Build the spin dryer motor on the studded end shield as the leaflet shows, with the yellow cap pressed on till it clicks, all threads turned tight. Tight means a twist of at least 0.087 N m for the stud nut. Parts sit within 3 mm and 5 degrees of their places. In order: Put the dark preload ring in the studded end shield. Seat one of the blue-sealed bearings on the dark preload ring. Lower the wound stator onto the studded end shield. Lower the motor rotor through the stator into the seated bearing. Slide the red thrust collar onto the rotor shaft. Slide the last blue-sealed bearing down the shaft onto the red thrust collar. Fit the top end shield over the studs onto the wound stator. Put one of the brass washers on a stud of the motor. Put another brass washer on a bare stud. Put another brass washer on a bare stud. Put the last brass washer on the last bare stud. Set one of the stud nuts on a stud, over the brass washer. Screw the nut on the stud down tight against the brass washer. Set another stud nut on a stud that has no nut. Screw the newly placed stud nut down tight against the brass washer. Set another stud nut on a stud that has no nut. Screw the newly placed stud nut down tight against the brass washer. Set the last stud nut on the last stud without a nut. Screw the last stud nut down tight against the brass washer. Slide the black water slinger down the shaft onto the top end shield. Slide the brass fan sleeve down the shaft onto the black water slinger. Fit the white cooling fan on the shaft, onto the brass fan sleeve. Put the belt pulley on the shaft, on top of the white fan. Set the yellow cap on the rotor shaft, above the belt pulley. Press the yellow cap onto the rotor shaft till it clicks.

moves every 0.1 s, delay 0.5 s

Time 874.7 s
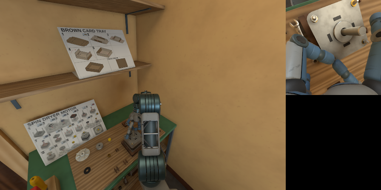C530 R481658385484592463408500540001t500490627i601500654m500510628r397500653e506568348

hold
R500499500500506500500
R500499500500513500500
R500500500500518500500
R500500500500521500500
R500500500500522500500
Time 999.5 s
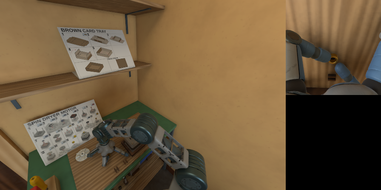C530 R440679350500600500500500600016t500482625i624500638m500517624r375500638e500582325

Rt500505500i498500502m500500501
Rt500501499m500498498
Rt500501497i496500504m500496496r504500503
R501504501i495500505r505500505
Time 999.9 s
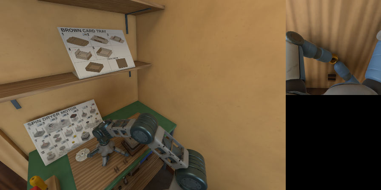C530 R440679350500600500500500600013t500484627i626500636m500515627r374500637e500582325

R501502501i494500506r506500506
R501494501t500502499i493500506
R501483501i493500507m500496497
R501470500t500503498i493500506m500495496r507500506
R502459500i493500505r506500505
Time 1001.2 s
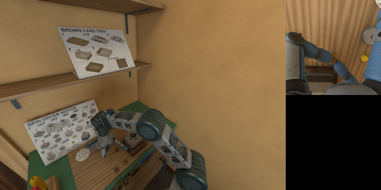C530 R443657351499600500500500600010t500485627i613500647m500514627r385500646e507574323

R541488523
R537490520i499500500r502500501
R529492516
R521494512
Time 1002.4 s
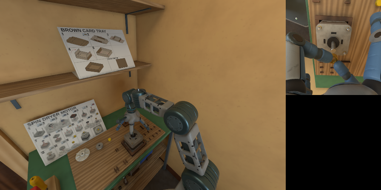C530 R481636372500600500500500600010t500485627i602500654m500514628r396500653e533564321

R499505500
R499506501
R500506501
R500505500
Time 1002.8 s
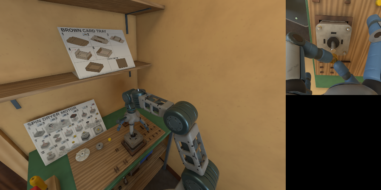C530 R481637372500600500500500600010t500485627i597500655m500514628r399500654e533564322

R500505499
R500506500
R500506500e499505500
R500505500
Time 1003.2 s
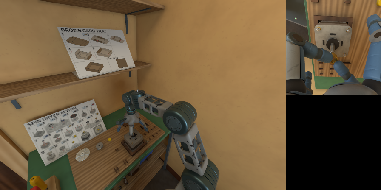C530 R481639372500600500500500600010t500485627i597500655m500514628r402500656e532564322

R501505500
R500506500
R500505500
hold
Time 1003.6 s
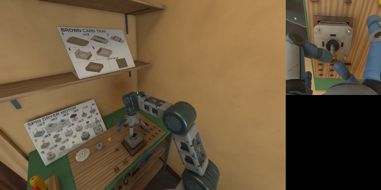C530 R481642372500600500500500600010t500485627i597500655m500514628r402500656e532565322

hold
R500506500
R500512500
R500516500
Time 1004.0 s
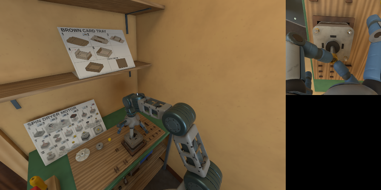C530 R481644372500600500500500600010t500485627i597500655m500514628r402500656e532566322

R500517500
R500515500
R500510500
R500505500
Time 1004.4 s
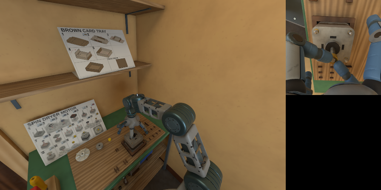C530 R481646372500600500500500600010t500485627i597500655m500514628r402500656e531567322

hold
hold
Rt500504498m500494494
Rt500501499m500498498
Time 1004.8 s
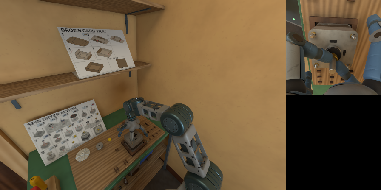C530 R481653372500600500500500600010t500485627i597500655m500514628r402500656e530568323

Rt500499500m500501500
R500499500t500496500m500504500
R500491500t500496500
R500480500i505500498m500504500r495500498
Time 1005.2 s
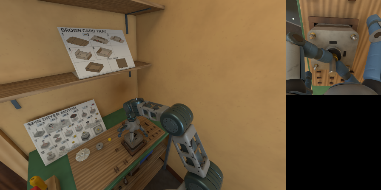C530 R481654372500600500500500600010t500485627i597500655m500514628r402500656e530568323

R500471500i516500491r485500492
R500465500i516500491r485500491
R500465500i515500491r487500491
R500471500i512500492r492500494
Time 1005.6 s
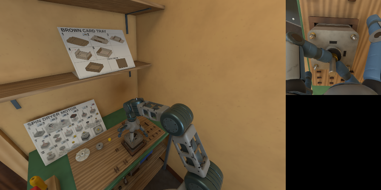C530 R481653372500600500500500600014t500483628i597500655m500516628r402500656e530568323

R500483500i511500492r494500495
Rr494500495
Ri505500496r493500493
R500500500r494500495
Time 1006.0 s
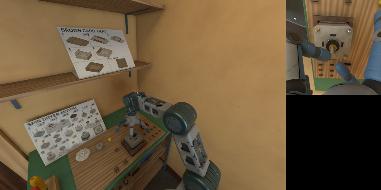C530 R481640372499600500500500600019t500481628i611500648m500519628r389500649e532565322

Rm500500501
Rt500493511i497500503m500507511r502500502
Rt500473526i487500510m500529527r513500510
Rt500448531i477500516m500557531r524500516
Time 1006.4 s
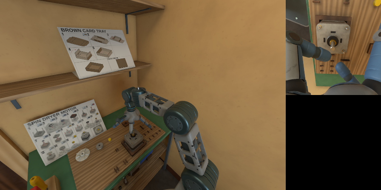C530 R481634372500600500500500600019t500481628i622500640m500519628r381500643e533564321

Rt500438519i474500515m500566519r526500515
Rt500451505i480500511r520500511
Ri489500505m500528497r511500505
Rm500511498
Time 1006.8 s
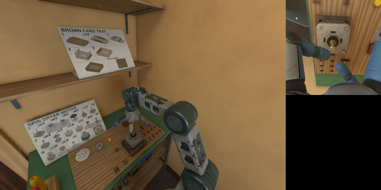C530 R481634372500600500500500600025t500477634i622500640m500522633r378500640e532564322

Rt500498499
R498499500t500505499i493500500m500494500r507500500
R491494498t500512499i488500500m500488500r512500500
R481491495t500511500i488500500r512500500
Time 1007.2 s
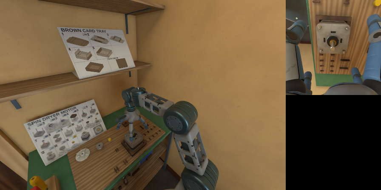C530 R481634372500600500500500600156t500411659i596500656m500586659r404500656e532564322

R468498492500501500500t500512500i489500500m500489500r512500500
R459509490t500512500i489500500m500489500r512500500e474510508
R454516490t500512500i489500500m500489500r512500500e468514510
R454518489t500511500i489500500m500489500r511500500
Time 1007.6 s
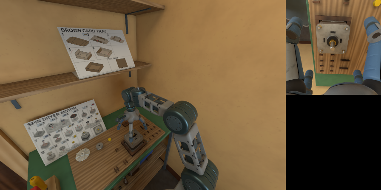C530 R480633372500600500500500600160t500410658i591500658m500590658r410500658e532564322

R455518489t500512500i489500500m500489500r511500500
R455519489500501500500t500512500i489500500m500489500r512500500
R454519489t500505500i489500500m500489500r510500500
R454519489501501501500t500504500i496500500m500496500r505500500
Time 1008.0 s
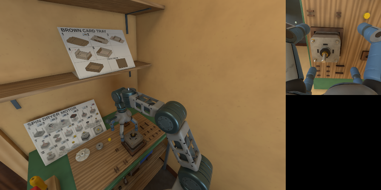C530 R466634369500600500501500600131t500426658i576500658m500576658r425500658e525566324

R455518490i496500500m500496500r503500500
R455518489t500504500i496500500m500496500r504500500e463520504
R455519489t500501500i497500500m500498500r501500500
R455519489500501501500t500505499i493500499m500493499r508500499
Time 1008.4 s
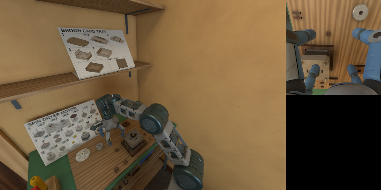C530 R448641365501600500502500600107t500439658i565500658m500565658r436500658e510572328

R455518489t500499500i500500499m500500499r499500500
R455518489i501500500
R458517490
R463515491m500501500
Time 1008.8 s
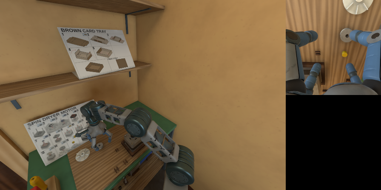C530 R426650359501600500503500600095t500443658i558500658m500558658r443500658e494579331

R472512493501501500500e473517496
R480508495
R489504498500500501500
hold
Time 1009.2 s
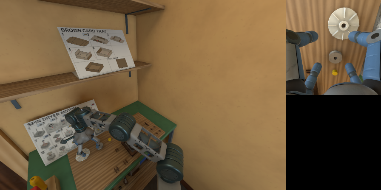C530 R406658355500600500504500600094t500443658i557500657m500557657r444500658e476587332

hold
hold
R500512500500501500500
R500522500500502500500
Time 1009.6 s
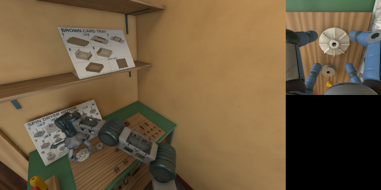C530 R395663352501600500505500600095t500443658i558500658m500557657r443500658e464594331

R500524500
R500518500
R501511500
hold
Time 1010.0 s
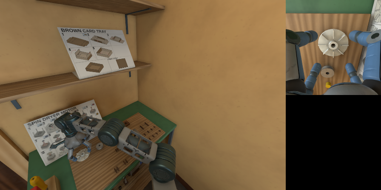C530 R394664352500600500505500600095t500443658i558500658m500557657r443500658e463594331

hold
hold
Rt500505500i495500500m500495501r505500500
hold
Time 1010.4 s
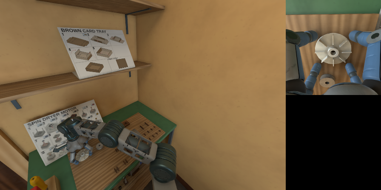C530 R395673352500600500506500600095t500443658i558500658m500557657r443500658e463598331

Rt500505500i495500500m500495500r505500500
Rt500505500i495500500m500495500r505500500
Rt500505500i495500500m500495500r505500500
Rt500501500i495500500m500495500r505500500
Rt500502499i497500499m500497499r503500499
Rt500505499i493500499m500492499r507500499
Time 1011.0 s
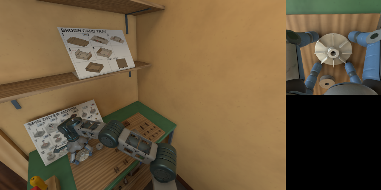C530 R395673352500600500506500600089t500446658i555500658m500554658r445500658e463598331

R501495500t500507498i492500498m500491498r508500498
R502487500
R510480502
R522478505t500505500r508500499
R533477508
R540478510e537483502
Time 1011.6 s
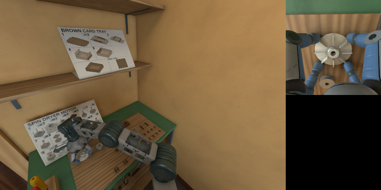C530 R395673352500600500506500600082t500449657i551500658m500551658r449500658e463598331

R544479510
R545479510
R545479510
R544479510
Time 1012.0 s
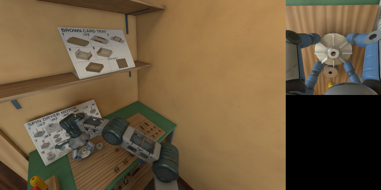C530 R401665354500600500506500600082t500450657i551500657m500551657r450500657e468593331

R545479511
R545479511
R544479511
R544479510e534488494
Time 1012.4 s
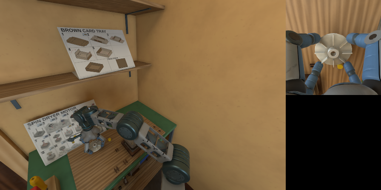C530 R417656358499600500506500600081t500450657i550500657m500550657r450500657e485584331

R545480510
R545479511
R544479511
R544480510
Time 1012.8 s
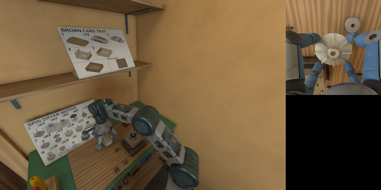C530 R439646363499600500506500600081t500450657i550500657m500550657r450500657e502575329

R543482510
R540486510
R532495508
R521505505
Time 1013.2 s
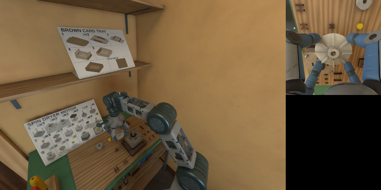C530 R459637367500600500506500600081t500450657i550500657m500550657r450500657e517569326

R511508503
R504505501
hold
hold
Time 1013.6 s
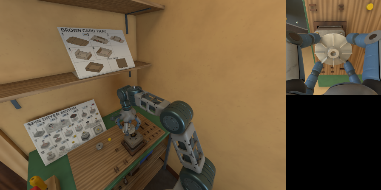C530 R477630371500600500506500600081t500450657i550500657m500550657r450500657e529564323

R500501500
R500502500
R500504500
R500505500
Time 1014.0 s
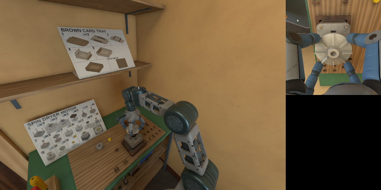C530 R481633372500600500506500600081t500450657i550500657m500550657r450500657e533564321

R500505500
R500505500
R500505500
R500505500
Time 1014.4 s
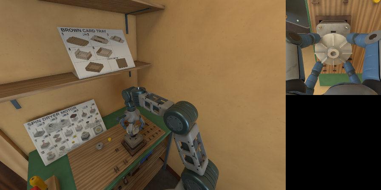C530 R481633372500600500506500600081t500450657i550500657m500550657r450500657e533564321

R500506500
R500506500
R500504500
hold
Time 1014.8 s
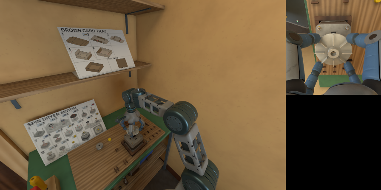C530 R481636372500600500506500600081t500450657i550500657m500550657r450500657e532564322

hold
hold
R500501500
R500508500
